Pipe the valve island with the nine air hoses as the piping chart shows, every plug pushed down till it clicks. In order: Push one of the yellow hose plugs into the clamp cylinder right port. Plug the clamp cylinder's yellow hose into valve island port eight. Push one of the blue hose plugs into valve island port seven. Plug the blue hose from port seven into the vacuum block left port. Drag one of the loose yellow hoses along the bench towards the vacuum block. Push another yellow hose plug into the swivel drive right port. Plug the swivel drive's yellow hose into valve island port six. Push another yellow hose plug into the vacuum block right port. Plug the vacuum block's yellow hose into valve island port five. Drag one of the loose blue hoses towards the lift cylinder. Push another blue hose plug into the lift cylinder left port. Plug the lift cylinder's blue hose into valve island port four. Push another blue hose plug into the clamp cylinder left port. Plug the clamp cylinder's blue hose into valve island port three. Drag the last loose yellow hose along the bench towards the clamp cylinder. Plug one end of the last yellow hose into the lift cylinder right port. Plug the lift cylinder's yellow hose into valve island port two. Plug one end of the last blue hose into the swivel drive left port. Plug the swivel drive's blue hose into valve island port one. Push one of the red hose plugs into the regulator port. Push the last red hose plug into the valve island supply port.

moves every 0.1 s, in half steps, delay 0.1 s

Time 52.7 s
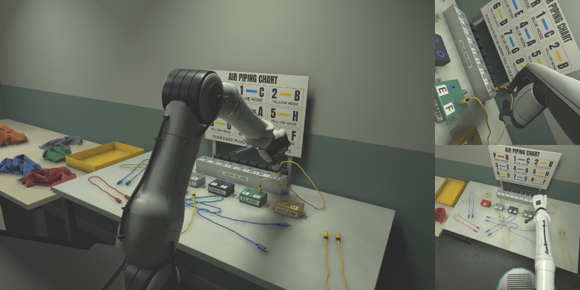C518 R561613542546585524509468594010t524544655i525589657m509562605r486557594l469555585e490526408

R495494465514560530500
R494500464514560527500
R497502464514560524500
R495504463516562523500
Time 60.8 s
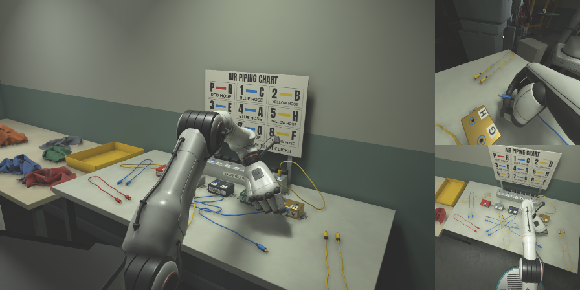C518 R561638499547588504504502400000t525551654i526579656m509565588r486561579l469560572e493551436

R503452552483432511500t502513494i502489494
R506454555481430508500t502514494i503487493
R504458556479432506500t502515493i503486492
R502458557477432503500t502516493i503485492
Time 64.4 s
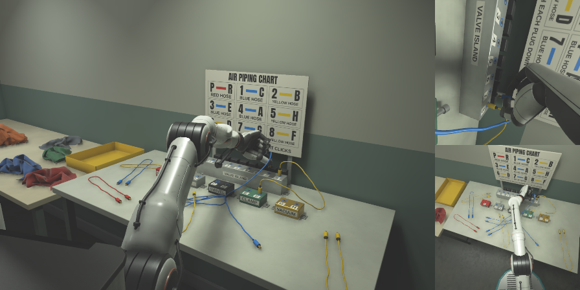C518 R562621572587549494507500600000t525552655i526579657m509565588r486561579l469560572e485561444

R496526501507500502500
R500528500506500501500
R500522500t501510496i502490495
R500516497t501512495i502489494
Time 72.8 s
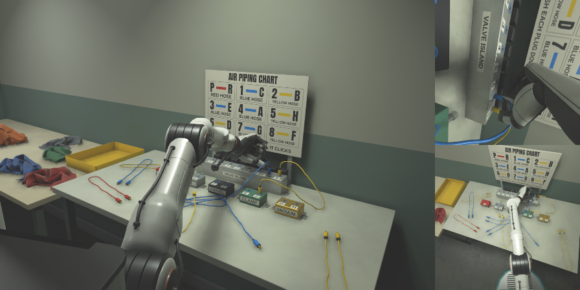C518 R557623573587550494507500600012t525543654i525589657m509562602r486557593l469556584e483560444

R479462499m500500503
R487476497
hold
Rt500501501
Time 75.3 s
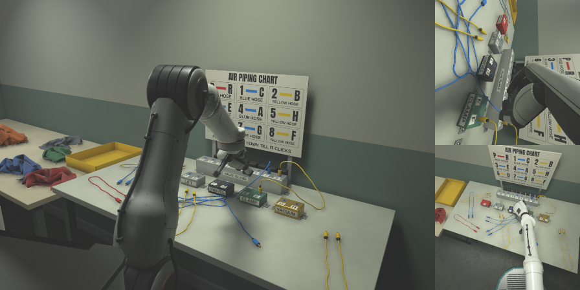C518 R530622544556573540444497583009t524545655i525589657m509561605r486557594l470556585e484524407

R514514437489478527500
R512512439487478526500
R512510442486478524500
R512510442483476524500
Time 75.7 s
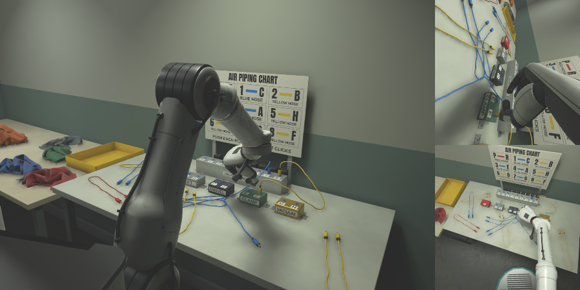C518 R530626530531585543430490571009t524545655i525589657m509561605r486557594l470556585e491524403

R513512440482474522500
R512512442481474521500
R510512443477472519500
R510512446474470516500
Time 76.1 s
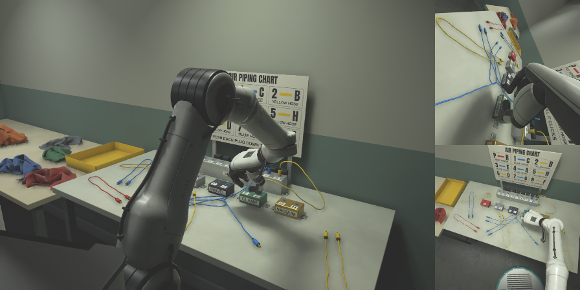C518 R531629519513592538421486560009t524545655i525589657m509561605r486557594l470556585e497526404

R510512446474468513500
R508512447473466509500
R507512445469462507500
R506514447467460504500
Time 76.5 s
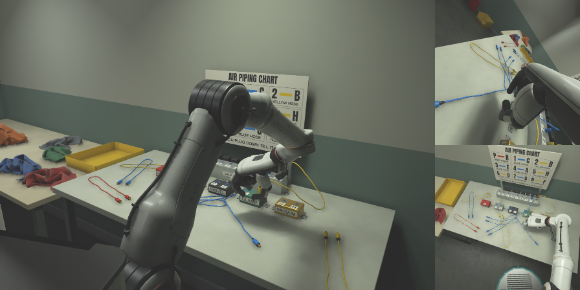C518 R531631507497597522410488542009t524545655i525589657m509561605r486557594l470556585e504532410

R504514448466460499500
R504514448463458496500
R501514450461456493500
R498516450458454490500
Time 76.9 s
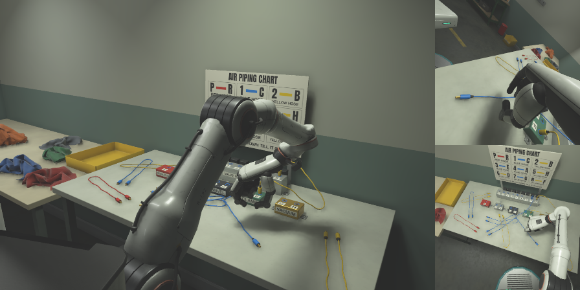C518 R532635493495600494401495511009t524545655i525589657m509561605r486557594l470556585e509544421

R497514451457452488500
R497514451457452486500
R497516458460458486500
R498516468467466488500
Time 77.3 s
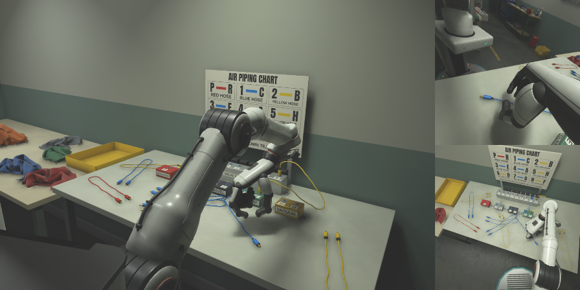C518 R532637481511593466403502476009t524545655i525589657m509561605r486557594l470556585e505552431

R499520480477478493500
R498528488486490499500
R501530494491496502500
R500524497
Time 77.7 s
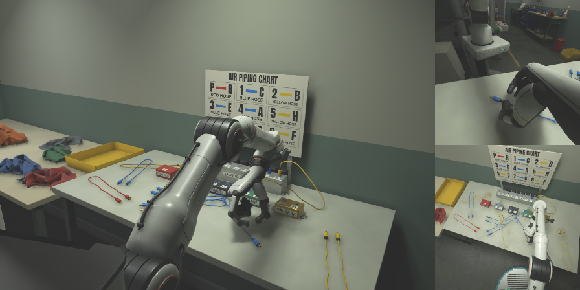C518 R532642477519587455407501463009t524545655i525589657m509561605r486557594l470556585e504558436

R499514498
R499504498500500500500
hold
hold
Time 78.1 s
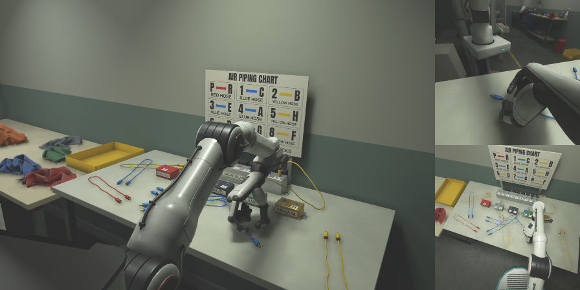C518 R532645477519587454407500462009t524545655i525589657m509561605r486557594l470556585e504559436

hold
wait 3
R498508481500496500500
R496520467500494500500
R500524464
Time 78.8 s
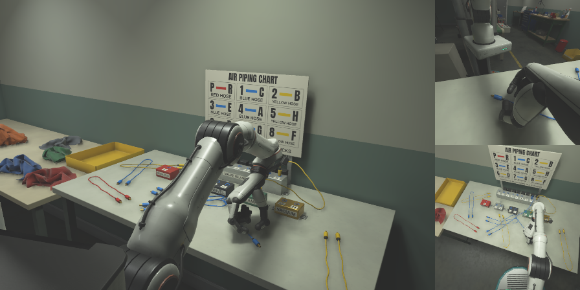C518 R532647475520586454408500460009t524545655i525589657m509561605r486557594l470556585e504558436

R506520472
R509514480
R506508485
R501506492
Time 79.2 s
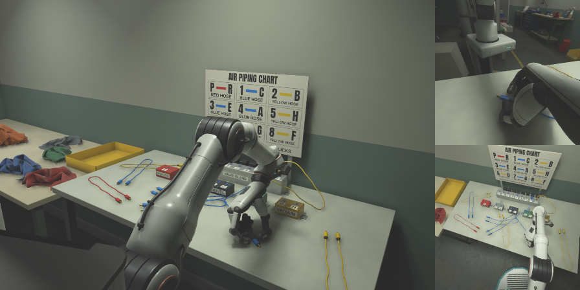C518 R533651470520586454408500460009t524545655i525589657m509561605r486557594l470556585e504555434

R500504497
R499508498
R499510498
hold
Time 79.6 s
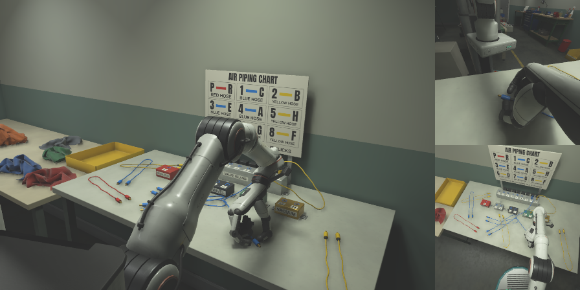C518 R533652469520587454409500460009t525545654i525589656m509562605r486557594l470556585e505555434

hold
Rt500501500i500498500
Rt500506498i501493498m500500497r500501497l500500497
Rt501512495i502488495m500499495r500500496l500500496
Rt500515494i502487494r500500496l501500496
Rt500511496i501490496m500500495r500500496l501501496
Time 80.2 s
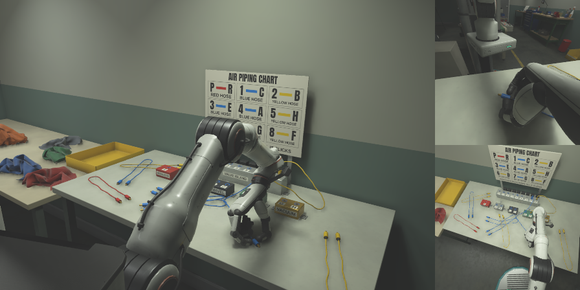C518 R533653469520587454409500460000t526551652i526582653m509561602r486557591l470556582e505555434

Rt500510497m500500495r500500496
Rt501511497i502490497r500501496l501501497
Rt501512496i502489496m500500496r500501496l500501497
Ri502488495m500500496r500501496l500501497
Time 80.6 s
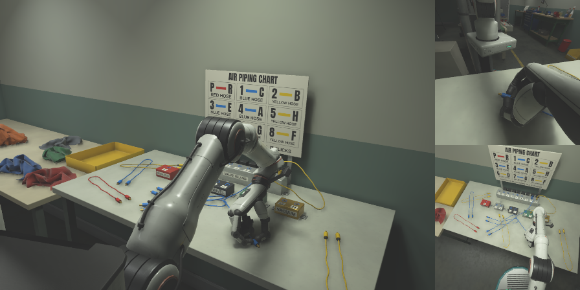C518 R533653469520587454409500460000t526553652i526581654m509561596r486557586l470557578e505555434

Rt501513495i502487495m500500496r500501496l500501497
Ri502487494m500501497l500501497
R500494497r499502498
R500482497502500499500m500502498r499502498
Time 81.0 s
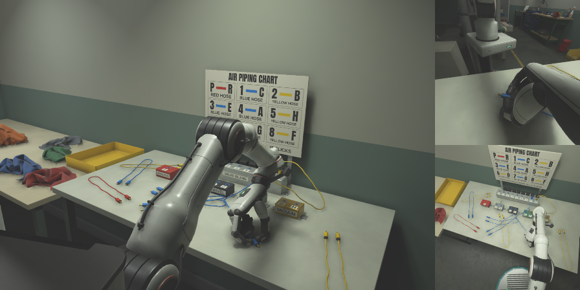C518 R533653469520587454409500460000t526553653i526580655m509561591r486558582l469559574e505555434

R502466499507500499500t501512495i502489495m500502498l500501499
R504456505514504501500t500507497i501493497m500502498r500502498
R514462514522510508500t500505498i501495498
R526472525533514515500t500507497i501493497
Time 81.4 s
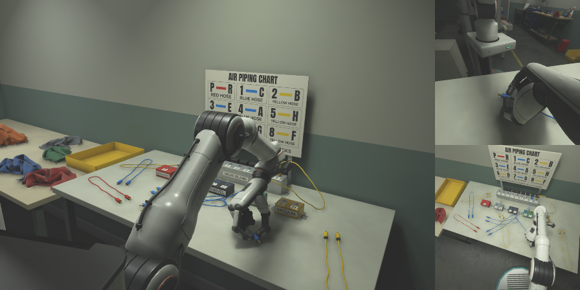C518 R534646471519590461408502461000t525553653i526581655m509564589r486561579l469560572e505549429

R536476535546520522500t501509496i502491495
R542472543554522523500t501507497i501493496
R545472546557520523500t501505498i501494497
R543474550558520520500t501507497i501493497
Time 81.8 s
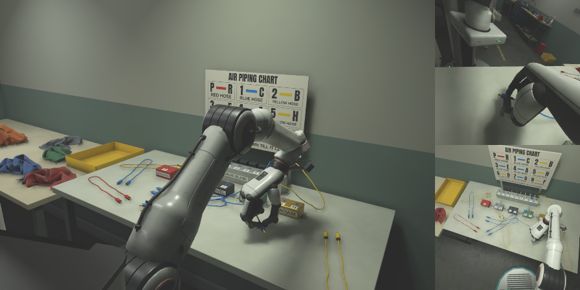C518 R541641481501600492403499476000t525553654i526581655m509564588r486561579l469560572e512545420

R540478550557520516500t501509496i502491496
R539478548556518512500t501511495i502490495
R537478549553518509500t501512494i502488494
R537478552552518507500t502514493i502487493
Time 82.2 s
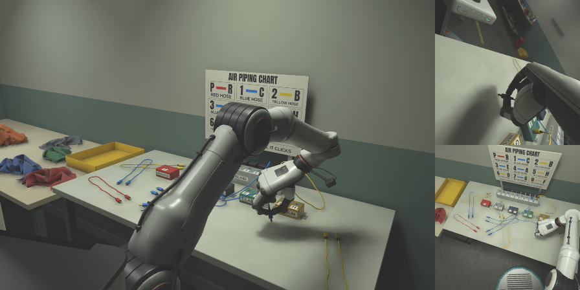C518 R548637493491596528401495487000t525553654i526580656m509564588r486561579l469560572e516543414

R534480552551518503500
R536480554550518501500t502515493i503486493
R534480552546518496500
R534480555545518495500
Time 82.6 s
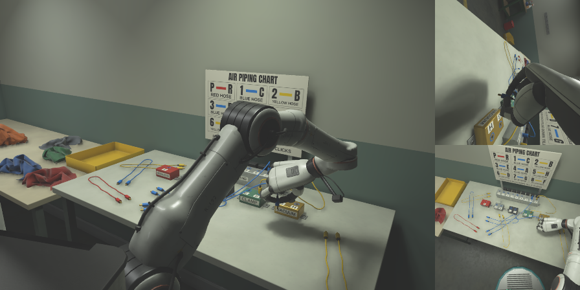C518 R556631506494579561400494498000t525553654i526580656m509564588r486561579l469560572e520542409

R531480555542520492500
R530482553537520491500
R522484544528516490500
R518490535521512491500
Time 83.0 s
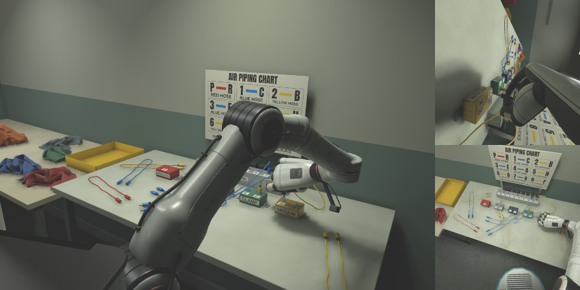C518 R565626519508558581401498511000t525553654i527580656m509564588r486561579l469560572e520542408

R509502521513508494500
R502512509
R497514503t502514494i501487493
R497510500t502509496i501491495
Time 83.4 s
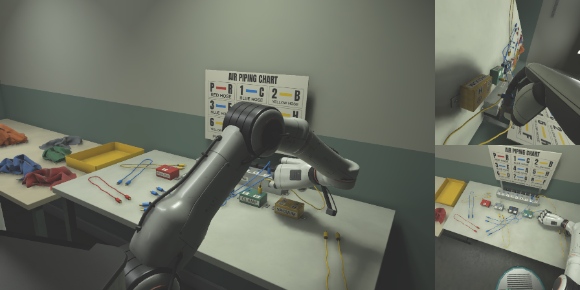C518 R568627525515549586401500517000t525553654i527580656m509564588r486561579l469560572e521543409

Rt502506497i501494497
R499502498
hold
hold
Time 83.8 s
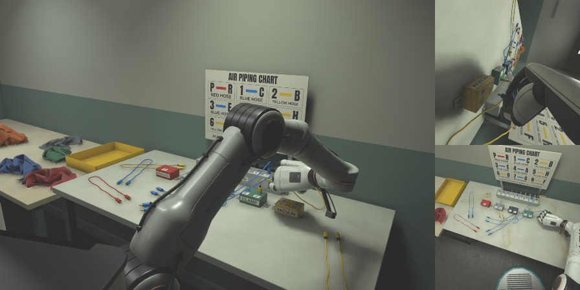C518 R568628525515549586401500517000t526553654i526581656m509564588r486561579l469560572e521543409

hold
hold
hold
hold
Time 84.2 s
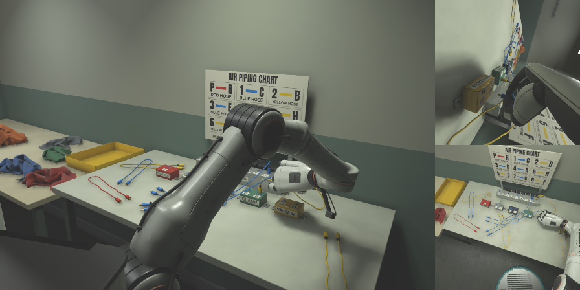C518 R568628525515549586401500517000t526553654i526581656m509564588r486561579l469560572e521543409

hold
R496496498
hold
hold
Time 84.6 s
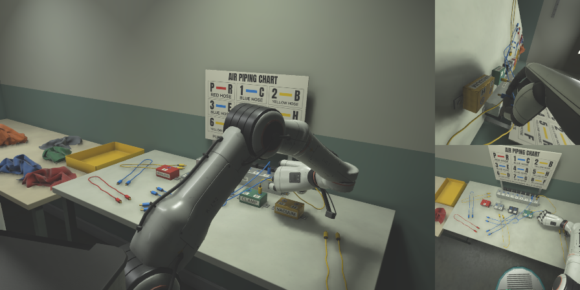C518 R568628525515549586401500517000t526553654i526581656m509564588r486561579l469560572e521543409

hold
hold
hold
R496512501501500504500
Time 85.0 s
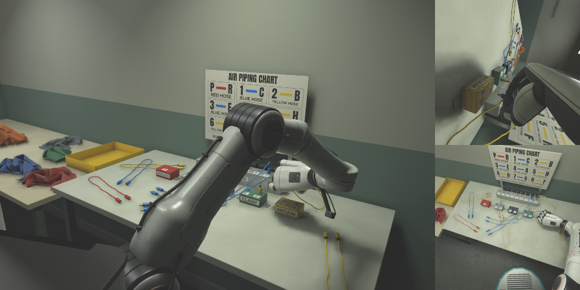C518 R568628525515549586401500517000t526553654i526581656m509564588r486561579l469560572e521543409

R493524503502500506500
R493526503501500504500t501508497i501493497
R496518501t501507497i501494497
R499514498
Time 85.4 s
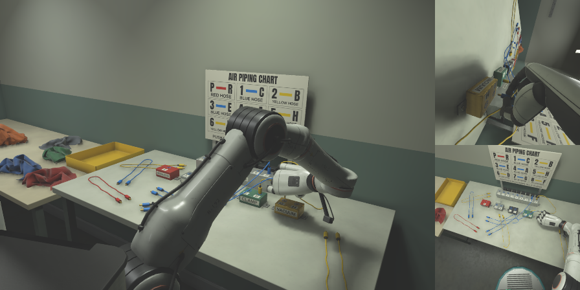C518 R567632526514549586401497517000t526553654i526581656m509564588r486561579l469560572e522545410

R499514498
R499512498
R499508498
R499506498
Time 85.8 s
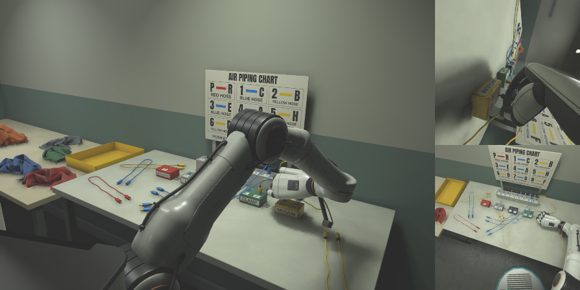C518 R567636526514549586402497517000t525553654i526581656m509564588r486561579l469560572e523547411

Rt502508496i501492496m500500501
Rt502510496i501490495
Rt503512495i502489494
Rt503513494i503488494
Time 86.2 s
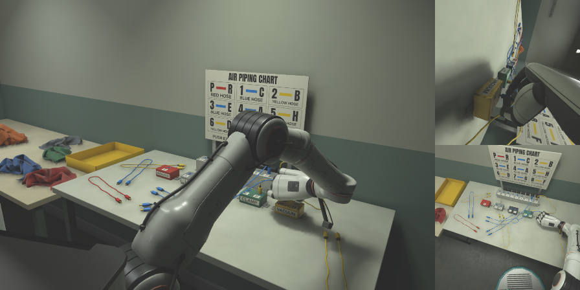C518 R567636526514549586402497517000t525553654i526580656m509564589r486561579l469560572e523547411

Rt503515493i503486493
Ri503485492
R497500497
Ri501485491
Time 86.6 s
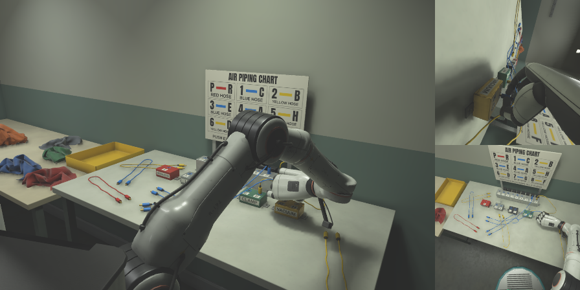C518 R567636526514549586402497517000t526553654i528581656m509564589r486561579l469560572e523547411

hold
hold
R497504500t504514493i503487493m500500499
R497510500t503510495i502491495
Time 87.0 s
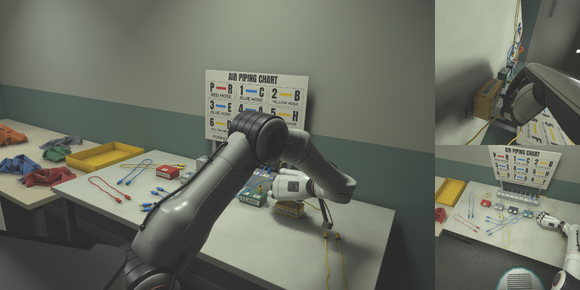C518 R567636526514549586402497517000t525553654i526580656m509564589r486561579l469560572e523547411

R497514500i502490495
R497518500t503512494i502488493
R497516497t503514493i502487493
R497512497t504515492i503485492
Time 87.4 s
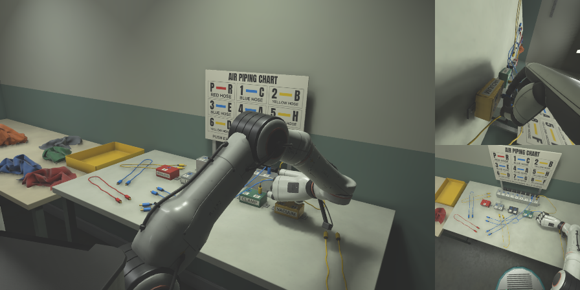C518 R567638526514549586402498517000t525553654i526581656m509564588r486561579l469560572e524548412

R498510494
hold
R497512493
R497514493
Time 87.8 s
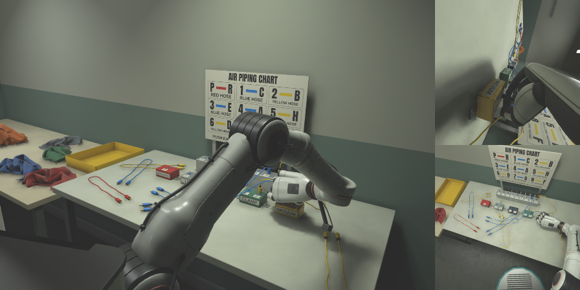C518 R567638526514548586402497517000t525553654i526581656m509564588r486561579l469560572e524548412

R497516493
R498516494
hold
Rt503515493
R496514495
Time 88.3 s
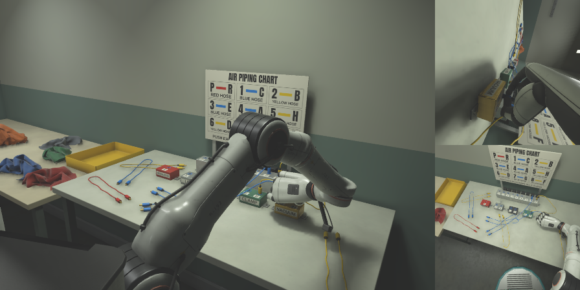C518 R567639526514548586402497517000t524554654i526581657m509564588r486561579l469560572e524548412

hold
Rt503511495i502488494
R497506497t501504498i500496498
R497500497t501499500i500501500
R499498498t501498500
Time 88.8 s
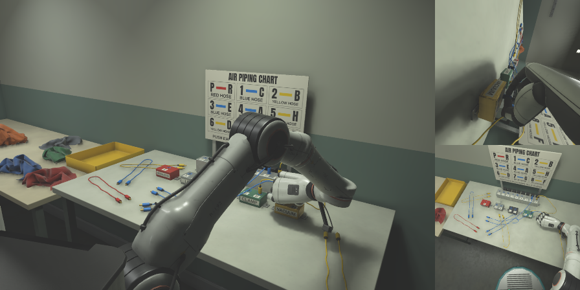C518 R567639526514549586402497517000t522553654i526581657m509564588r486561579l469560572e524548412

Rt501498500i500502500
R499496498t500497500i500503500
R497494497t500494500i499506500m500499503r500499502l500499502
R496488488m500499508l501496504
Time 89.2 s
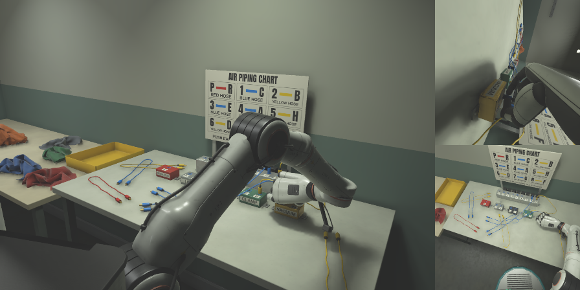C518 R567639525514549586402497517003t523550654i526584657m509564588r486561579l469560572e524548412

R495482478t501496501m500499508r500497509l500498504
R493472469t501498501m500500509r500498506l501498507
R494462467m500500508r500496506
R495456471m500500503r500498505l501500503
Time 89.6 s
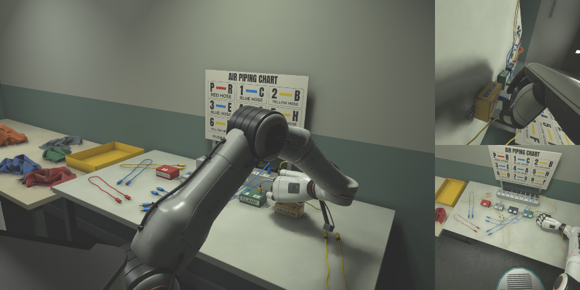C518 R566635521514549586402497517009t524545655i525589657m509563599r486558587l469556579e522544409

R495460478m500500503l501500502
R496476488m500500502l500500502
Rr500501502l500500502
Rm499499502r500501502l500500502
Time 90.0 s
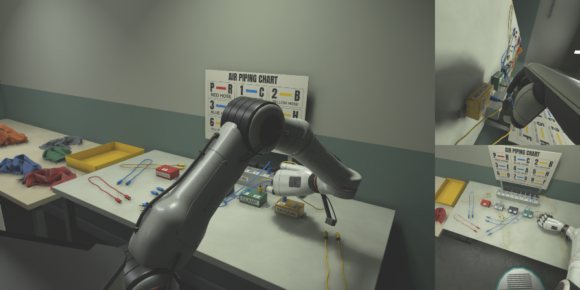C518 R565628517514549586402497517009t524545655i525589657m509563603r486556591l469556582e519539405

Rr500501502
R498498494l501499501
R496492475498502501500m500500501l501499501
R491486451497506505500
